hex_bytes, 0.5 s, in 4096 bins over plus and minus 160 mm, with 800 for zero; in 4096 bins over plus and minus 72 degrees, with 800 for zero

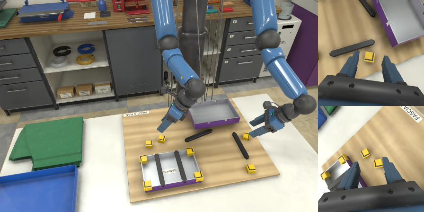R 6 717 662, -54 84 -2, 28 20 94, 56. L 399 758 670, -57 80 19, 31 0 95, 56. Base. Camera 840, -1 68 74, 100 2 0

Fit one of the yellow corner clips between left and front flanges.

92669D90682D915623684800800800800800800677800800800
